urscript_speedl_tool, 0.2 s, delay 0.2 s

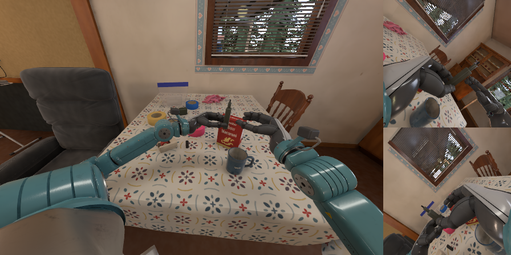R 170 201 361, -75 1 66, 66 0 75, 42, tips 15 19 125, 21 75 125, 4 76 125. L 120 241 405, 93 0 -37, -37 0 -93, 10, tips 15 -34 124, 24 -58 126, 6 -59 125. Camera 479, 0 54 84, 100 0 0

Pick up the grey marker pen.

speedl(in_tool([-0.004, 0.017, 0.020, 0.45, 0.04, -0.02]), a=5) # right
rq_move(144) # right
set_thumb([0.000, 0.000, 0.000]) # right
set_index([0.000, 0.000, 0.000]) # right
set_middle([0.000, 0.000, 0.000]) # right
speedl(in_tool([0.000, 0.000, 0.000, 0.00, 0.00, 0.00]), a=5) # left
rq_move(255) # left
set_thumb([0.000, 0.000, 0.000]) # left
set_index([-0.004, 0.005, -0.005]) # left
set_middle([0.000, 0.000, 0.000]) # left
